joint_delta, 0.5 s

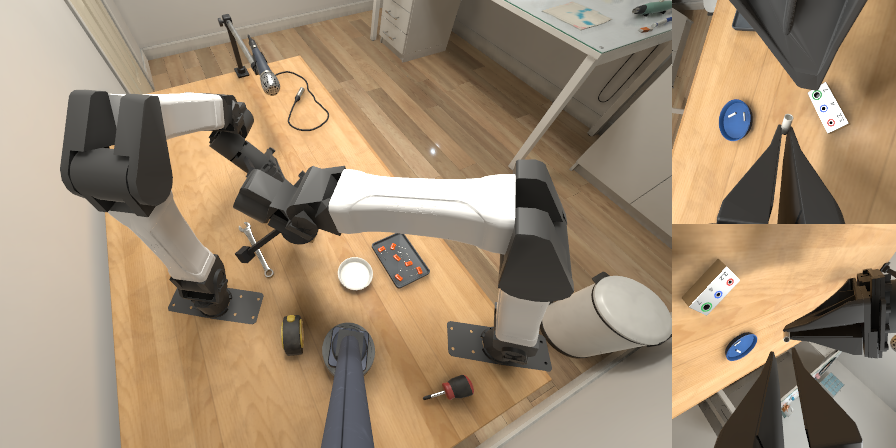R joints 80 22 84 48 136 104, 236 153 138, 76 16 -62, 30 77 57, 15. L joints -1 4 118 62 46 30, 289 169 109, -5 -70 -72, -56 61 -56, 6. Camera -92 10 631, 53 8 -85, 15 -99 0

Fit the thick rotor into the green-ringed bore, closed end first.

R494507495497500496500 L498497503502499502494
